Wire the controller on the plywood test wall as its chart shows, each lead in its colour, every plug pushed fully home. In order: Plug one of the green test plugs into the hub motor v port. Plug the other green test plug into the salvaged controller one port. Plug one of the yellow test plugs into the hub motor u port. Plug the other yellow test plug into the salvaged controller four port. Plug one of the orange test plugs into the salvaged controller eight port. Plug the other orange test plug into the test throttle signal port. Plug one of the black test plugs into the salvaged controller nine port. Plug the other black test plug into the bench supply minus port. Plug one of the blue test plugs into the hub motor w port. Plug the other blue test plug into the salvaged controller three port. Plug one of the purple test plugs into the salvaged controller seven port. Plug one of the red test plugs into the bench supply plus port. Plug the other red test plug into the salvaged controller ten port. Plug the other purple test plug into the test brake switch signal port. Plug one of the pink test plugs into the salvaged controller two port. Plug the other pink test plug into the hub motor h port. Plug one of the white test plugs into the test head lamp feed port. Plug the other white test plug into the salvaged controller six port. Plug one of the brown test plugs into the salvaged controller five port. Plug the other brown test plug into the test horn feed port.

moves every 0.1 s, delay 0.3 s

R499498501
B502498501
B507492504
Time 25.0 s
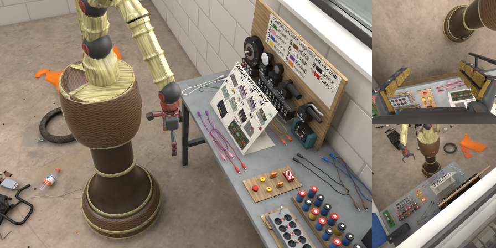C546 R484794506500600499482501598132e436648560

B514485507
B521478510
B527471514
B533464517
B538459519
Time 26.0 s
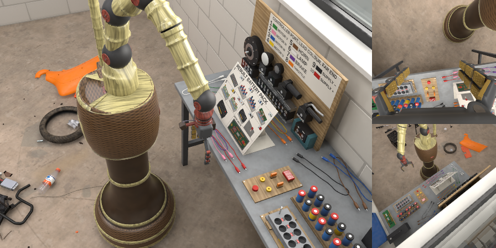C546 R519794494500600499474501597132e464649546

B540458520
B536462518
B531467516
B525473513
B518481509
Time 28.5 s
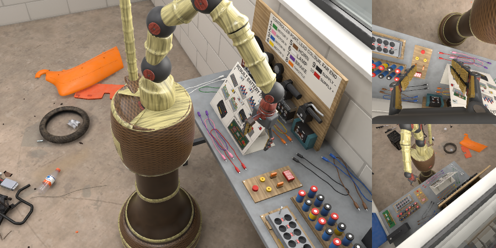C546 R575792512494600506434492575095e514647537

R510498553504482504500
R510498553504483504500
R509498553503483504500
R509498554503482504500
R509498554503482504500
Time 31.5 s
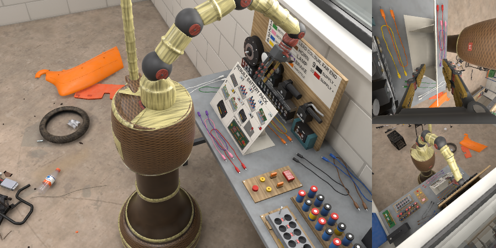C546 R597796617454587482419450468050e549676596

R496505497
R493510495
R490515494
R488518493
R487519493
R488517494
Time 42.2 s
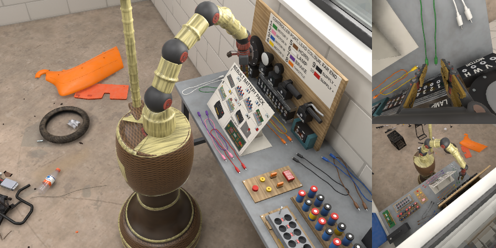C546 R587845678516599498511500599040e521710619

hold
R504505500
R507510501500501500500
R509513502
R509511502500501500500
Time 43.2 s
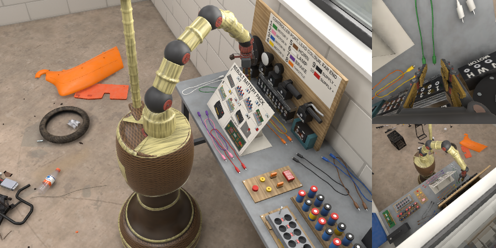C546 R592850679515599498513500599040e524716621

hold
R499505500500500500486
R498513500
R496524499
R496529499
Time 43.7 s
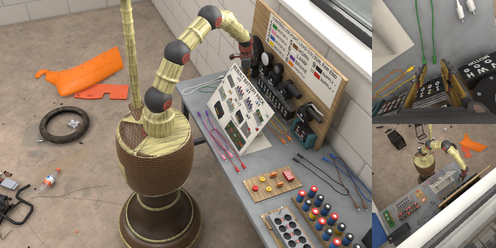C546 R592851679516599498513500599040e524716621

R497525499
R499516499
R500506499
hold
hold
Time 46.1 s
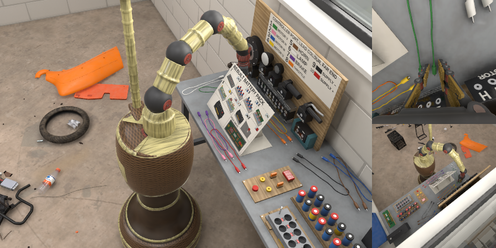C546 R590865679515599498514500599026e528724626

hold
hold
hold
hold
R499498498
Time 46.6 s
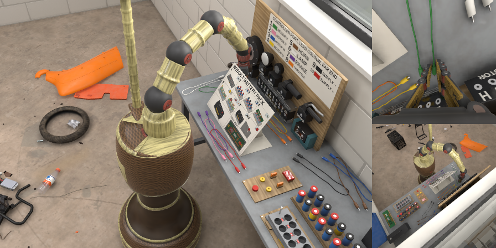C546 R590865679515599498514500599013e528724626

hold
hold
hold
hold
hold
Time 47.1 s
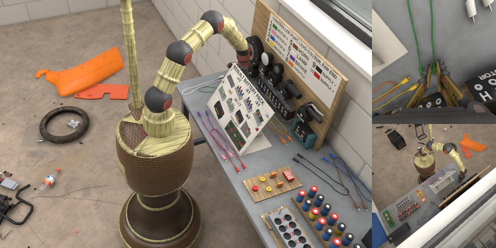C546 R590865679515599498514500599013e528724625

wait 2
R500491499
R499482499
R499467502501497500500
R498457506500493500500
R497449512500487500500
R495450519500482500500
R494460531500479500500
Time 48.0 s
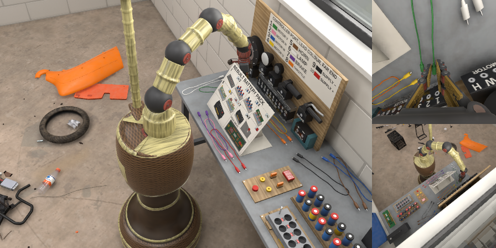C546 R590857680516599499511499599013e526720624

R492474542500478500500
R491494548500480500500
R492507546501482499500
R496521531501488499500
R499526518
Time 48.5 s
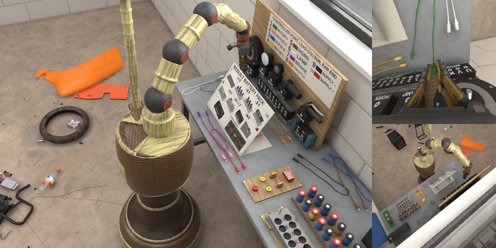C546 R587837696516599504477500597013e520713623

R497520515502499500500
R493510519
R493507515
R496511507
R499509500
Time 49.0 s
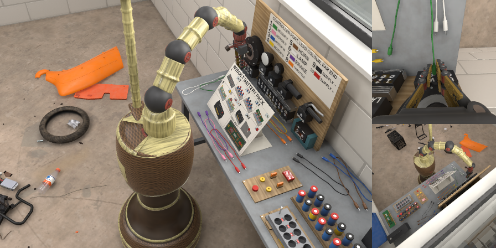C546 R586848711515599506463500593013e521724633

hold
hold
hold
R503498500
R506498502500499500500
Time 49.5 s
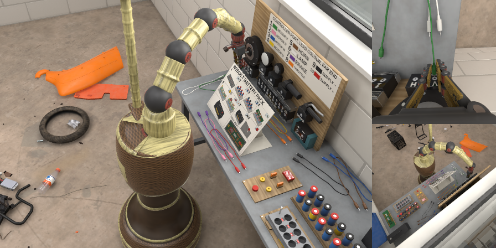C546 R584852714516599507463499593013e521727637

R507498502
R507498502
R508497502500500499500
R509497503
R512496503
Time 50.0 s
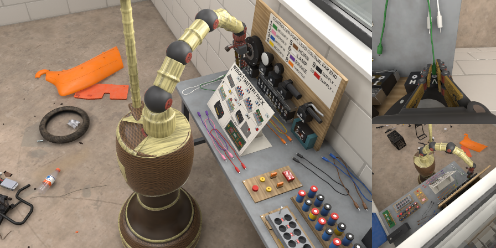C546 R587852715515599507463500593013e522729637

R513495504
R512495504
hold
R503495500
R499496499
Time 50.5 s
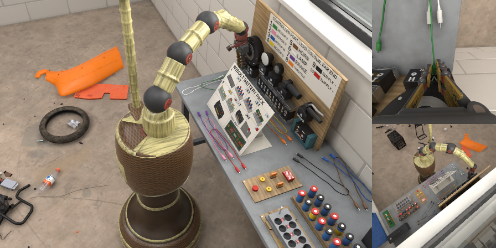C546 R589852716515599506463501593013e524732638

R498496498
hold
hold
R498497498
hold
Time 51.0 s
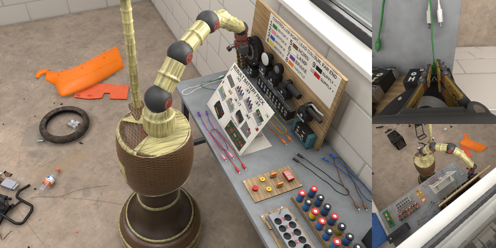C546 R589852716516598506462500593013e524731638

hold
hold
R499498498
hold
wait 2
R498498499500500500510
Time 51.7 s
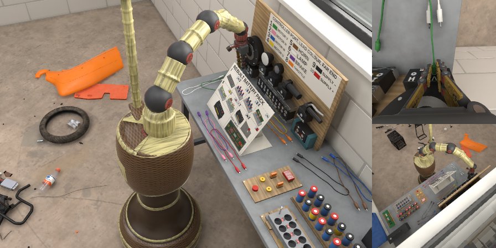C546 R589852716516598507463500593013e524731638

hold
hold
hold
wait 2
R500497498
hold
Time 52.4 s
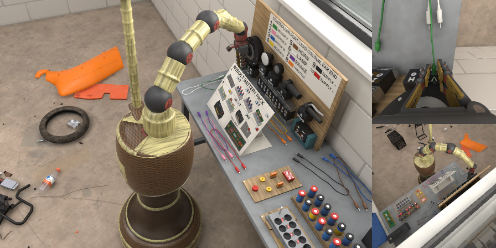C546 R589852716516598507463500593023e523731638

hold
hold
R495493497
R491486495
R486476488500502500500
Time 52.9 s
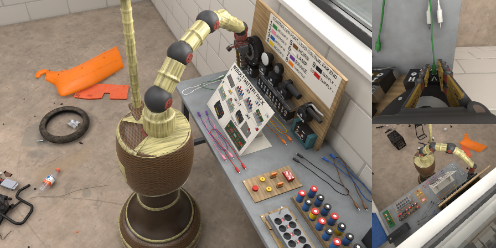C546 R589852716516598507463500593023e523731638

R485473480500504500500
R492476466500508501500
R503484454499513501517
R510492448499516501500
R512497447499516501500
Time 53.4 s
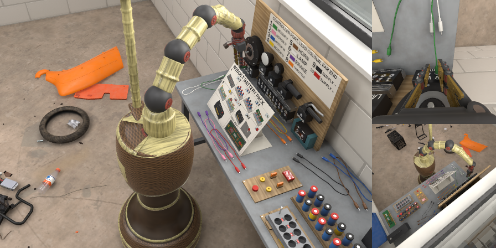C546 R584843711517598507466500594023e519722634

R511503447499516501500
R510509449499517501500
R509517455499516501500
R508521462499514500500
R505519472499510500500
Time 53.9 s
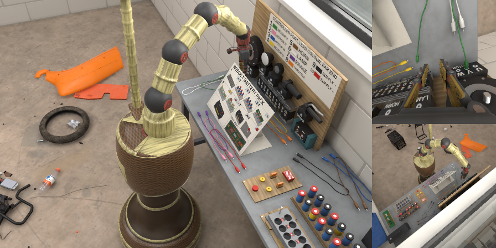C546 R589843682516599501497499600040e520711619

R503512483500507500500
R501504492
hold
hold
hold
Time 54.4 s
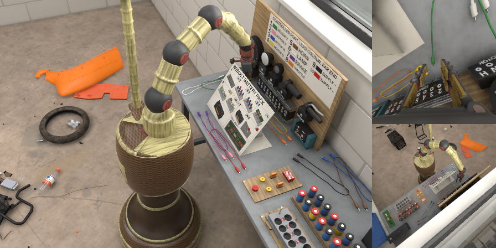C546 R592851670515599498513500599040e524713616

R499505499500500500486
R498514498
R496525498
R496529498500499499500
R497525498
R499516499
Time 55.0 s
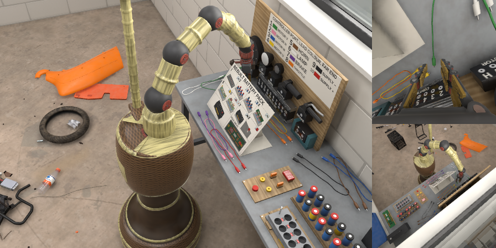C546 R591854669515599498513500599040e525714617

R500506499
R499500499500500500500
hold
R499499499500500500481
hold
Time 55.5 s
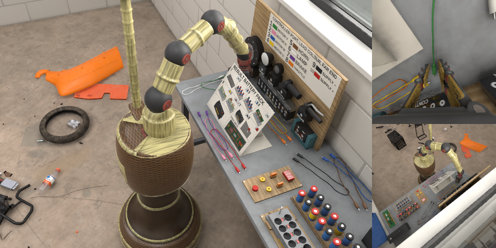C546 R590865669516599498512500599026e528720620

hold
hold
hold
hold
hold
hold
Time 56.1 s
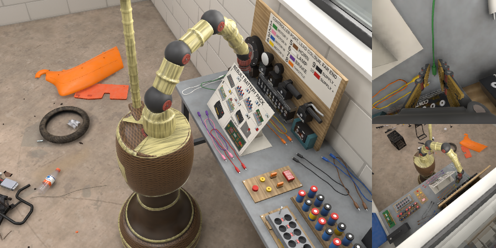C546 R590865669516599498513500599021e528720620

hold
hold
R500498499
hold
hold
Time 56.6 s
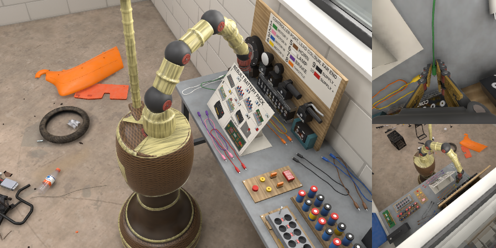C546 R590865669516599498512500599013e528721620

hold
R499492499
R499484499
R500471499
R500461499500499500500
R500453499500498500500
R500449499500496501500
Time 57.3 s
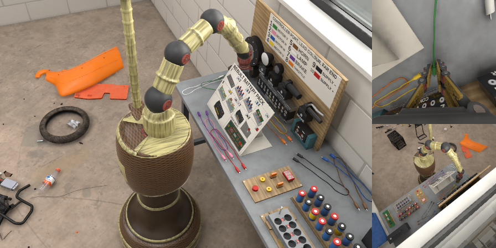C546 R590862669516599498512500599013e527719619

R502446501500493501500
R505450503500489500500
R513465507500480499500
R519486510500472499500
R518514509500474500500
